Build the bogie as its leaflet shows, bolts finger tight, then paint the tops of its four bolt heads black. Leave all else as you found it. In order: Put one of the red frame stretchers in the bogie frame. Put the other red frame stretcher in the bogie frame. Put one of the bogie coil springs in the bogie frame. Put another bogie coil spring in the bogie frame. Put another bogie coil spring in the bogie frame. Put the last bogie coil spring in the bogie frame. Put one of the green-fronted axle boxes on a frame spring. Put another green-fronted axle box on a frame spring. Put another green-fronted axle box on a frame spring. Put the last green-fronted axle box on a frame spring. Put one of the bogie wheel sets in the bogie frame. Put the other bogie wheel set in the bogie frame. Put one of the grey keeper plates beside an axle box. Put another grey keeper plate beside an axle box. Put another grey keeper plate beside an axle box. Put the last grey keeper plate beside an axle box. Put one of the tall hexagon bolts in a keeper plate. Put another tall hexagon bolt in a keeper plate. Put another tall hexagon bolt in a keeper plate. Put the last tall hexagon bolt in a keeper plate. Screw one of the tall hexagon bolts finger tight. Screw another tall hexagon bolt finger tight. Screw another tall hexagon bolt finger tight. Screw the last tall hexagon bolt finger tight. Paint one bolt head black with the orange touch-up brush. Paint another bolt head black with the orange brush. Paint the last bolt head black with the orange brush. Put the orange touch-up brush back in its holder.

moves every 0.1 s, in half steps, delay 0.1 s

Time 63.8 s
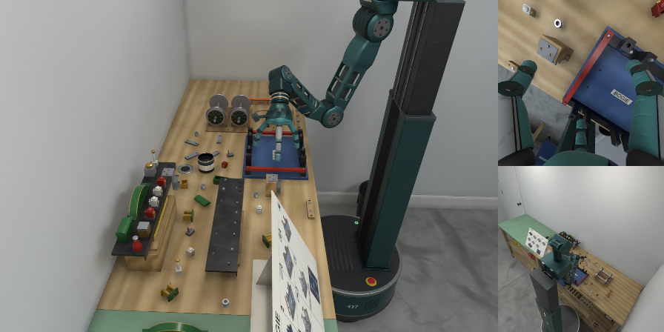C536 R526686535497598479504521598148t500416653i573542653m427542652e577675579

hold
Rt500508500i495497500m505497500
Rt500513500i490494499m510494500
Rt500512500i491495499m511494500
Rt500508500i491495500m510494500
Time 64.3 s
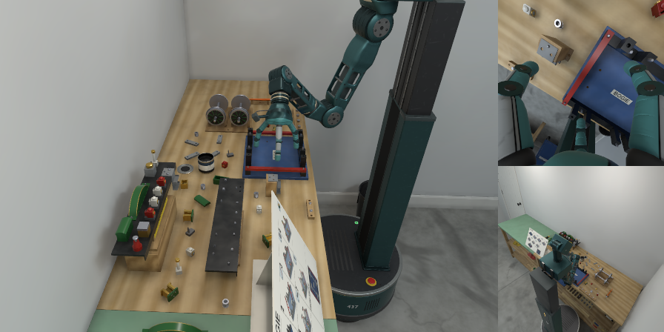C536 R526686535497598479504521598138t500423653i567539653m433539653e577675579

Rt500505500i490494500m510494500
Rt500504500i489494500m510494500
Rt500505500i490494500m510494500
Rt500507500i490494500m510494500
Rt500508500i490494500m510494500
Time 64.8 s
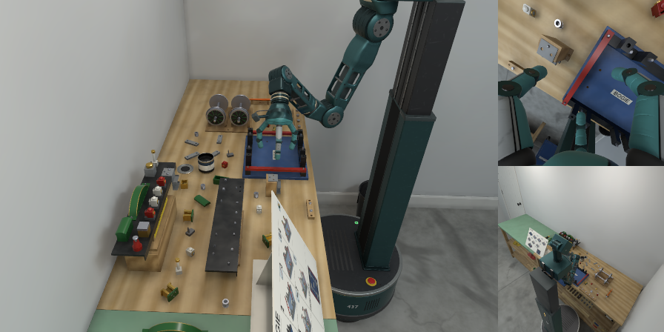C536 R526686535497598479504521598107t500434653i552530652m448530652e577675579

Rt500509500i490494500m510494500
Rt500509500i490494500m510494500
Rt500509500i490494500m510494500
Rt500508500i490494500m510494500
Rt500511500i489494500m511494500
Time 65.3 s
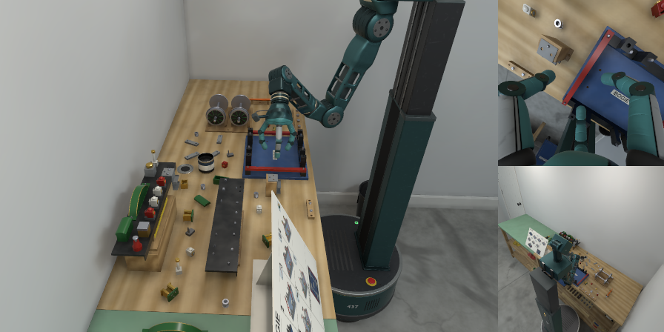C536 R526686535497598479504521598072t500449653i536521653m465520653e577675579

Rt500512500i489494500m511494500
Rt500512500i491495500m505497500
Rt500512500i495497500m505497500
Rt500512500i497498500
Rt500502499i496498499m504497499
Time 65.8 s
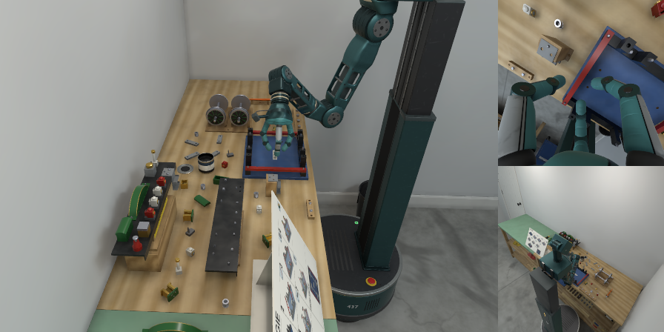C536 R526686535497598479504521598041t500467653i523513653m476514653e577675579

Rt500505498i491495497m510494497
Rt500504500i501500500m501500500
Rt500506499i496498498m504498498
Rt500499501i504502501m496503501
Rt500500501
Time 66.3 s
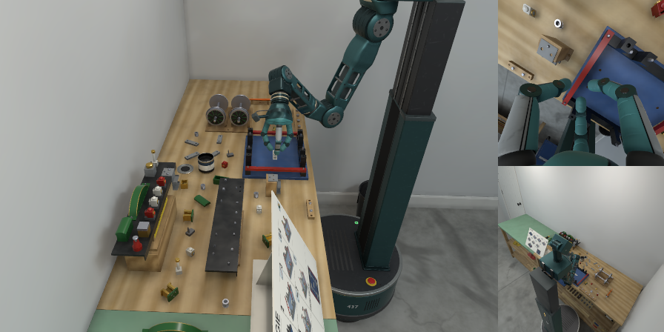C536 R526686535497598479504521598029t500474652i519511651m482511651e577675579

R486500512500508500500
R464500532502520498500i502501501m498501501
R440500554504534496500
R422500568506544494500
R414500576506548494500
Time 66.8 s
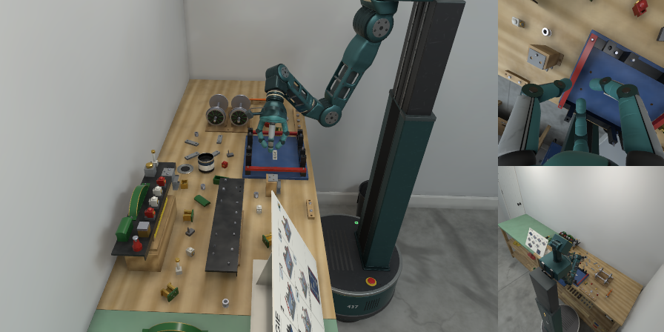C536 R518686542495598481520520596034t500474653i522513652m478513652e573674581

R412498578504548496500
R412498576504546498500
R412500576506544498500
R414500576506542498500
R414500576506540500500
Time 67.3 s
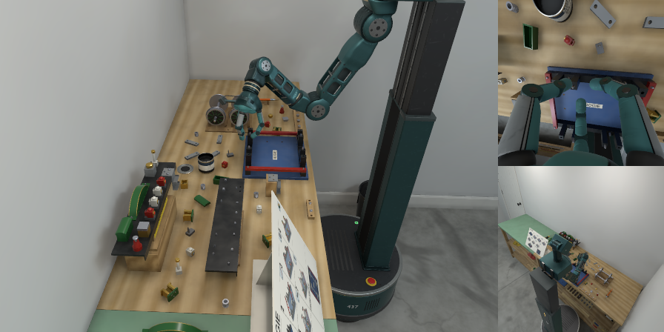C536 R497686560493599486555515582034t500474653i522513652m478513652e564670585

R412500576504540502500
R412500576504538502500
R414498576506538502500
R414498576506536502500
R412500576504534504500
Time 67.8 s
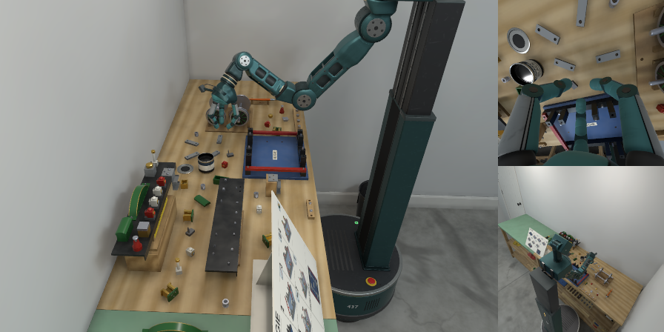C536 R475686580491599493580512559034t500474653i522513652m478513652e553662591

R412504576504534504500
R416516572504532504500
R420536566504528506500
R440552550504522504500
R466554530
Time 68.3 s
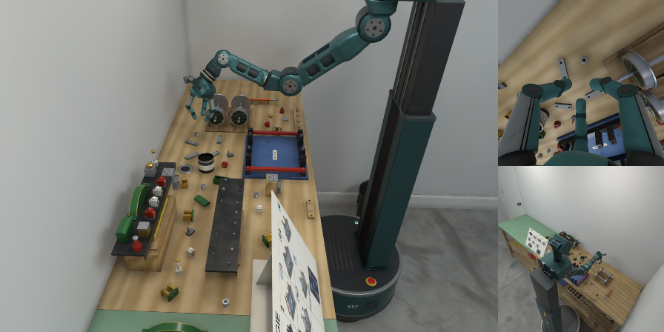C536 R454689600488599499593512535034t500474653i522513652m478513652e541650597

R486542510502504504500
hold
R500506496500500502500
hold
hold
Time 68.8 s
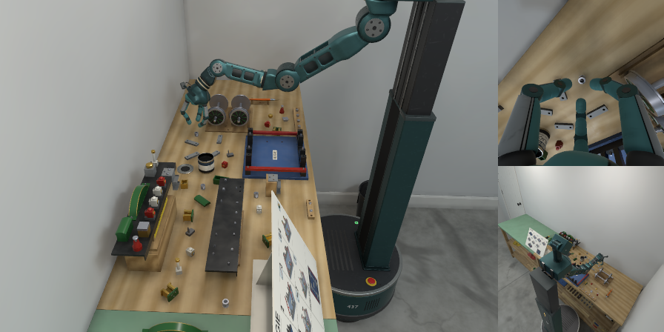C536 R449697604486599501595513529034t500474653i522513652m478513652e539647598

hold
hold
hold
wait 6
R500516500500500496500
R498532500500500492500
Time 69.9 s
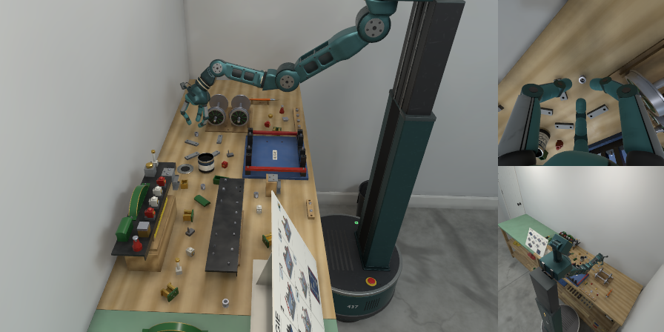C536 R449697603486599501595513530034t500474653i522513652m478513652e539647598

R496540500500500490500
R496538500500502492500
R498538500500502494500
R500534500
R500522500
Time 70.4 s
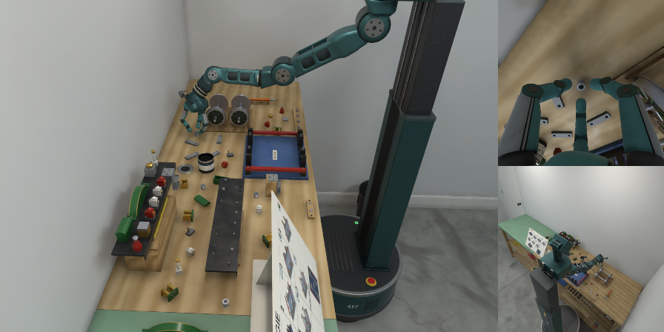C536 R449707603493600501596506529034t500474653i522513652m478513652e534641598

R500516500
hold
hold
hold
Rt500506500i496498500m504497500
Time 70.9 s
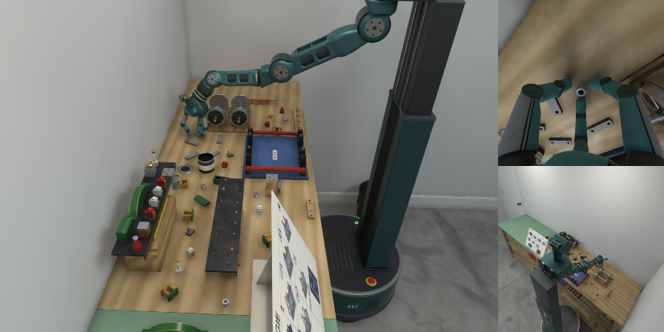C536 R449710603493600501596506529034t500474653i522513652m478513652e533638598

hold
Rt500506500i496497500m505497500
Rt500506500i495497500m505497500
Rt500506500m505497500
Rt500506500i495497500m505497500
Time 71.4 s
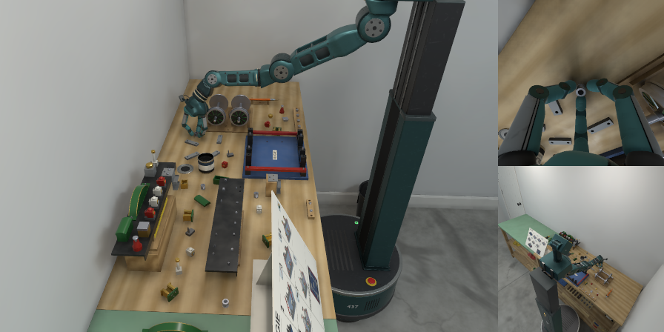C536 R449710603493600501596506529018t500484653i516509653m485509653e533638598

Rt500506500i495497500m505497500
Rt500506500i495497500m505497500
Rt500503498i497498498m504498498
Ri496498497m504498497
hold
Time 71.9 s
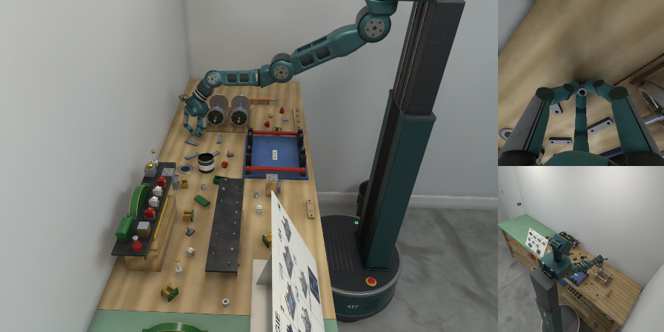C536 R449710603493600501596506529012t500488653i514508653m487507653e533638598

hold
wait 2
R500492500
R500484500
R502480500
R502476498
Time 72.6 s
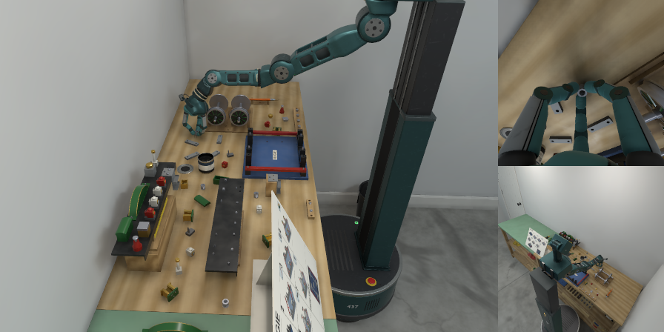C536 R449709604493600501596506529012t500487652i513508653m487507653e533639598

R508458490498498500500
R520440478500496500500
R544438454500492498500
R566448430500490496500
R578464414500488496500
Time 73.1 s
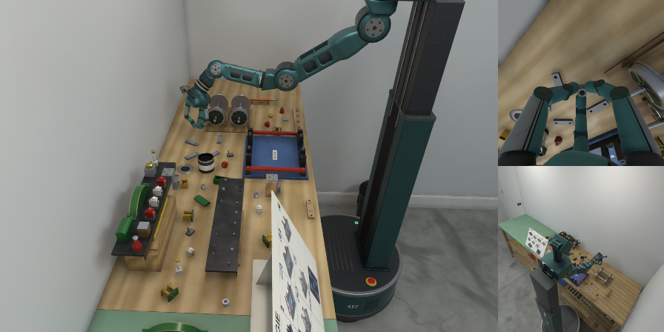C536 R453698599493600501595506531012t500487652i513508653m487507653e539648596

R582476410502486496500
R584482410500484496500
R584484410500482496500
R582484410500482496500
R582484410500482496500
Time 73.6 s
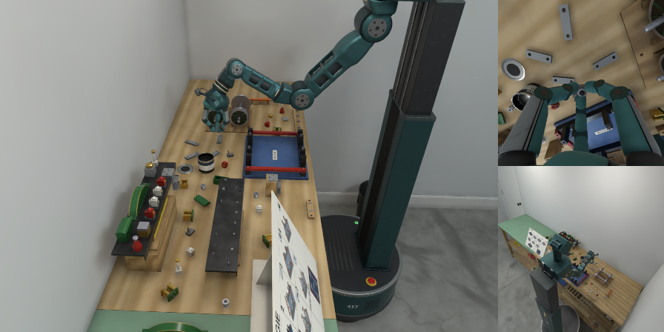C536 R473691577495600501590504543012t500487652i513508653m487507653e552661586

R582482408500480496500
R584484408500478496500
R584484408500476496500
R582484410500476496500
R582482410500474496500
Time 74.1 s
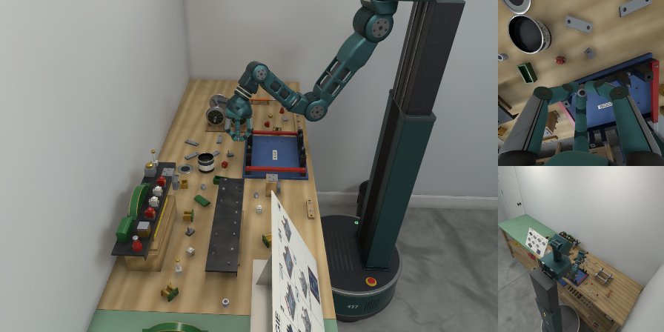C536 R495686554497600501581502558012t500487652i513508653m487507653e562668577

R582484410500472496500
R582484410498472496500
R578484412498472496500
R564486430500478496500
R546490452500484498500
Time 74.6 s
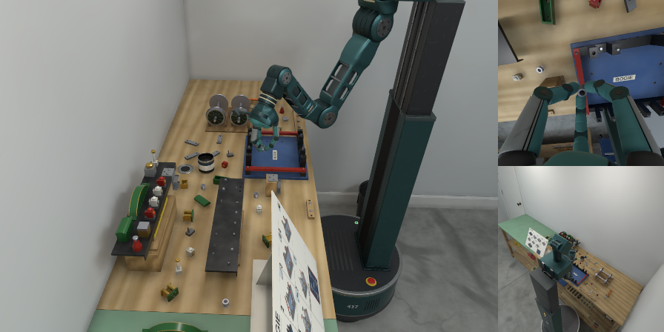C536 R517682529499600500563500577012t500487652i513508653m487507653e570670566

R524496476
R508498492
hold
hold
hold
